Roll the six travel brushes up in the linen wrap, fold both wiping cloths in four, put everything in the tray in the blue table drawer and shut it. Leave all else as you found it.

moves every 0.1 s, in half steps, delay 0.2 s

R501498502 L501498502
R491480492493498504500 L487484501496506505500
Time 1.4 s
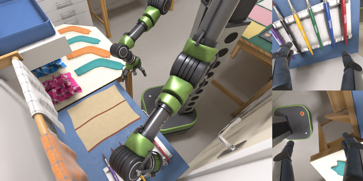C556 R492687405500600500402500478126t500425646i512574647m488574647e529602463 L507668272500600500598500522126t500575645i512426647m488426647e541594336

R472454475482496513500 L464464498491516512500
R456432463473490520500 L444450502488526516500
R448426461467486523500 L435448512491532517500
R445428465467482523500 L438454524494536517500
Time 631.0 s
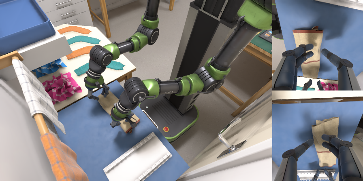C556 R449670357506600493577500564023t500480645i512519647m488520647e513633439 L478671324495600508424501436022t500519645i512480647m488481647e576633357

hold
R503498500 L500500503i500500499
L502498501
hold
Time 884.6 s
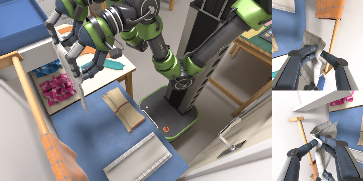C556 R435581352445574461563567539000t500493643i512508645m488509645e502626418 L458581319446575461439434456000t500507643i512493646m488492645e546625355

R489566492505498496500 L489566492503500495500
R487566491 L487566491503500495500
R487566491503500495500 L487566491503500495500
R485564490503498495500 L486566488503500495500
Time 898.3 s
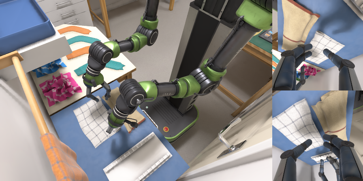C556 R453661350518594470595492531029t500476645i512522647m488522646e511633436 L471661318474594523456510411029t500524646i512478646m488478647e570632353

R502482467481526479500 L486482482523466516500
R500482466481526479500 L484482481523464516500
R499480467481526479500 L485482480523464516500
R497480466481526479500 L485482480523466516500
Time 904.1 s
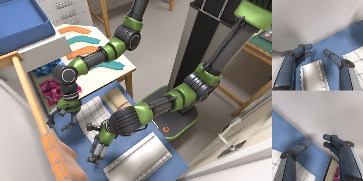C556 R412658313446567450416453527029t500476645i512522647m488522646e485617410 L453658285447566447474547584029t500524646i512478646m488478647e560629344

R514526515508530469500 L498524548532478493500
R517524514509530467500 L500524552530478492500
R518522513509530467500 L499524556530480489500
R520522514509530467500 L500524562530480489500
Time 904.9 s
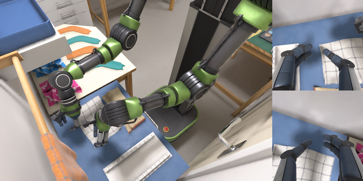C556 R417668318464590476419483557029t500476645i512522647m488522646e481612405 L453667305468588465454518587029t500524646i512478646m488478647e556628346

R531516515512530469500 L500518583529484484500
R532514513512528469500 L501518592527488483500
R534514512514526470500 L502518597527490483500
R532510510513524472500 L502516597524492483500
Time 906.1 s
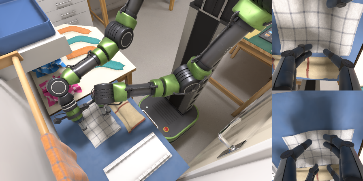C556 R430675323500600500442500581029t500476645i512522647m488522646e478607401 L453676342494600496442500581029t500524646i512478646m488478647e550626351

R502500501 L503502500
R502504501 L502504501
R502508501 L502510501
R503512502 L502514501
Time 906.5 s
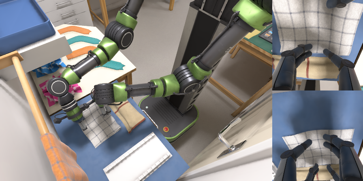C556 R430675323500600499442501581029t500476645i512522647m488522646e478608401 L453676342494600496442500581029t500524645i512478646m488478647e550626351

R503516502 L502516501
R503518502 L502518501
R503518502 L500518503
R502518504 L503518502
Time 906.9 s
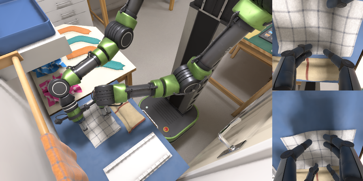C556 R430678323500600499442501581029t500476645i512522647m488522646e478607401 L453678342494600496442500581029t500524646i512478646m488478647e550626351

R502516504 L502516501
R502516501 L502514501
R502512501 L502510501
R502508501 L502508501
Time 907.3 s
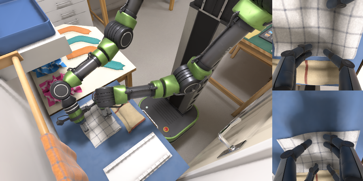C556 R430682323500600499442501581029t500476645i512522647m488522646e477606401 L453682342494600496442500581029t500524646i512478646m488478647e550626351

Lm500499500
hold
hold
Rt500505500i500495500m500496500 Lt500495500i500505500m500504501
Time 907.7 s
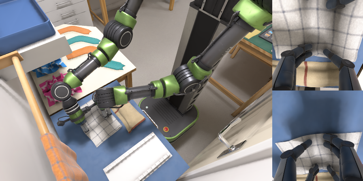C556 R430683323500600499442501581029t500476645i512522647m488522646e477606400 L453683342494600496442500581029t500523645i512478646m488478646e550626351

R503502502
Ri500495500m500496500
Rt500505500i500495500m500496500 Lt500495500i500505500m500505500
Ri500495500m500496500 Lt500495500i500505500m500505500
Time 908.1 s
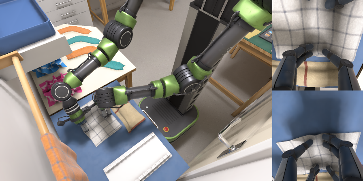C556 R430683323500600499442501581022t500480645i512519647m488520646e477606400 L453683342494600496442500581022t500520645i512482647m488480646e550626351

Rt500505500i500495500m500496500 Lt500495500i500505500m500505500
Rt500505500i500495500m500495500 Lt500495500i500505500m500505500
Rt500505500i500495500 Lt500495500i500505500m500505500
Rt500505500i500495500m500495500 Lt500495500i500505500m500505500
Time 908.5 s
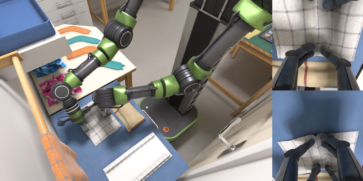C556 R431683323500600499442501581013t500485645i512514647m488516646e477606400 L453683342494600496442500581013t500516646i512487647m488484646e550626351

Rt500505500i500495500m500495500 Lt500494500i500505500m500505500
Rt500504500i500495500m500495500 Lt500494499i500505500m500505500
Rt500504500i500495500m500495500 Lt500493499i500505500m500505500
Rt500505500i500494500m500495500 Lt500493499i500505500m500505500
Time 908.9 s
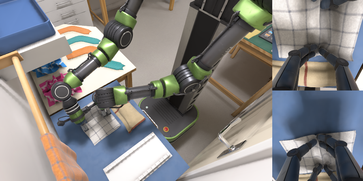C556 R431683323500600499442501581002t500490645i512509647m488511647e477606400 L453683342494600496442500581005t500511646i512492647m488488647e550626351

Rt500505500i500494500m500494500 Lt500498500i500506500m500501500
Rt500500499i500493499m500493499 Lt500495498i500504498m500503499
Rt500500499i500497498m500492499 Lt500489495i500508496m500508497
Rt500506498i500494498m500495498 Lt500484493i500511495m500512496
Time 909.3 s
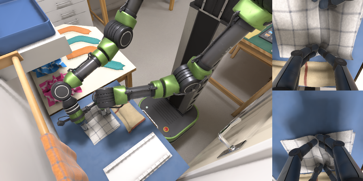C556 R431682323500600499442501581000t500491647i512506648m488509648e477606400 L453682342494600496442500581001t500510647i512495648m488489647e550626351

Rt500512496i500491496m500493496 Lt500484492i500512494m500512495
Rt500517493i500488494m500490494
Rt500517492i500487494m500488494
hold
Lm500511496
hold
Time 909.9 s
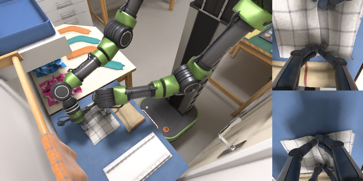C556 R431683323500600499442501581000t500492646i512504648m488507647e477606400 L453683342494600496442500581000t500509646i512494647m488490646e550626351

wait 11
R500496503 L503498502
R500490503 L503492502
R500484503 L503486502
R503480502 L502480501
R503478502 L502478501
R503478502 L502478501
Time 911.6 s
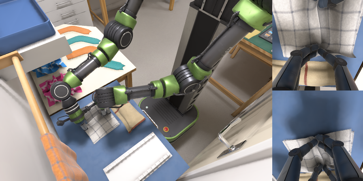C556 R430681323500600499442501581000t500492646i512504648m488507647e477607401 L453682342494600496442500581000t500509646i512494647m488491646e550626351

R502478501 L502480501
R502480501 L502480501t500487494i500512495
R502480501 L500480500
R502480501 L500480500
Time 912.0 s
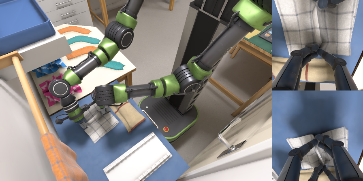C556 R431678324500600499442501581000t500492646i512504648m488507647e478608401 L453678342494600496442500581000t500506645i512495647m488495645e550626351

L503486500
R502492501
hold
hold
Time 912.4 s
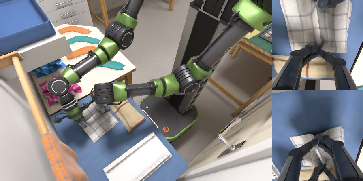C556 R430675323500600499442501581000t500492646i512504648m488507647e478608402 L453675342494600496442500581000t500506645i512495647m488495645e550626351

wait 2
R503494502 L502494501
R503488502 L500490503
R503480502 L500482503
R500474503 L500476503
R499470504 L502470501
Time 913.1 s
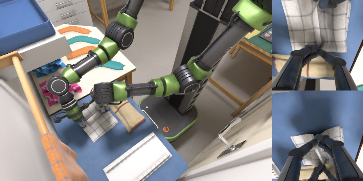C556 R430674324500600499442501581000t500492646i512504648m488507647e479608402 L453674342494600496442500581000t500506645i512495647m488495645e550626351

R499468504 L502466501
R499466504502500501500 L500466503
R499464504 L500466503
R498464506503500502500 L499466504502500501500
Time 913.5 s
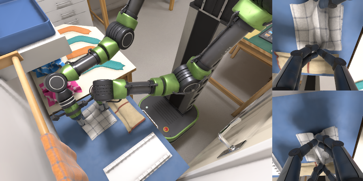C556 R430669324500600499442501581000t500492646i512504648m488507647e479609402 L453669342494600496442500581000t500506645i512495647m488495645e550626351

R498466506503500502500 L498468506503500502500
R497468508505500503500 L497468508506500502500
R496468509505500503500 L497468508508500503500
R496466509507500505500 L497466508507500505500
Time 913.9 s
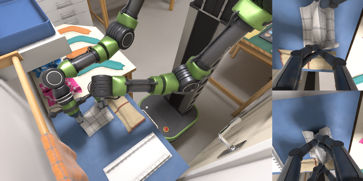C556 R430663325499600501442499581000t500492646i512504648m488507647e479609403 L452663343494600497442499581000t500506645i512495647m488495645e549626351

R496468509507500505500 L497468508507500505500
R497468510507500505500 L497470508507500505500
R497472510507500505500 L497472508507500505500
R497476508 L498476506505500503500
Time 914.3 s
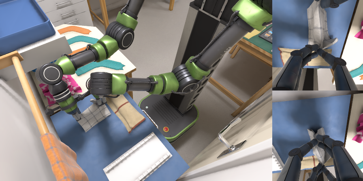C556 R428657326496600504442494581000t500492646i512504648m488507647e479608402 L451658344491600501442494581000t500506645i512495647m488495645e548625350

R499484504503500502500 L500482507503500502500
R500490503
R502494501502500501500
L502498501
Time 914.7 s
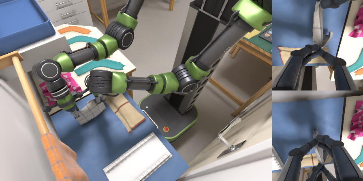C556 R428653328494600507442491581000t500492646i512504648m488507647e479608402 L451653345489599504442490581000t500506645i512495647m488495645e547625350

R502498501
hold
hold
hold
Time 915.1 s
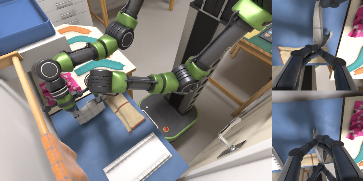C556 R427653328494599508442490581000t500492646i512504648m488507647e478608401 L450653345489599505442490581000t500506645i512495647m488495645e547625350

hold
hold
hold
hold
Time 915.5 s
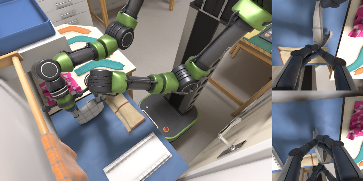C556 R427653328494599508442490581000t500492646i512504648m488507647e478608401 L450653345489599505442490581000t500506645i512495647m488495645e547625350

hold
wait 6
R501498506502500501500 L499498504502500501500
R497498510503500502500 L496498509505500503500
R491496516507500505500 L491496516507500505500
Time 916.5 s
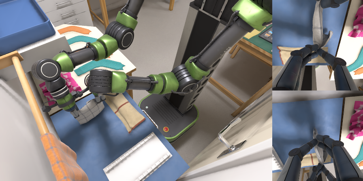C556 R427653328494599508442490581000t500492646i512504648m488507647e478608401 L450653345489599505442490581000t500506645i512495647m488495645e547625350

R487494522510500507500 L488496521510500507500
R484494526511500508500 L484494526511500508500
R482494529511500508500 L483494527510500510500
R482496529511500508500 L485494528510500510500
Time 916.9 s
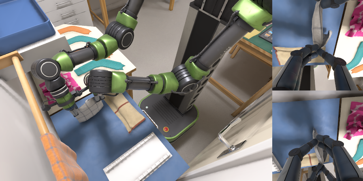C556 R425652331490599512442484580000t500492646i512504648m488507647e478608401 L448653348486599509442484580000t500506645i512495647m488495645e547625350

R481494530513500509500 L483496527513500509500
R481494530513500509500 L483496527513500509500
R482494529513502509500 L483496527513500509500
R482496529511502508500 L482496529513500509500
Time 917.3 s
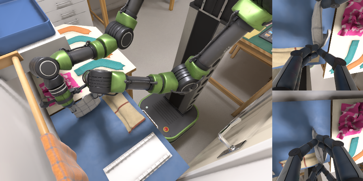C556 R422652335486597519443477579000t500493646i512504648m488507647e478608402 L445652353481597515443477579000t500506645i512495647m488495645e547625351

R482498529511500508500 L482498529511500508500
R481498530511500508500 L482498529511500508500
R481500530511500508500 L482500529510500507500
R481502530510500507500 L484502530510500507500
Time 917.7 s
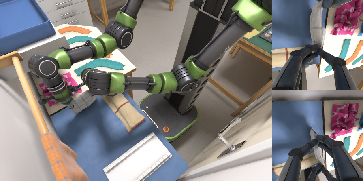C556 R418651341481595526445468577000t500493646i512504648m488507647e478608402 L441651358476594523445467577000t500506645i512495647m488495645e547625351

R482502529510500507500 L481502530509500509500
R484504530508500506500 L481502530509500509500
R484504530508500506500 L482504529510500507500
R483510527508500506500 L484510526510500507500
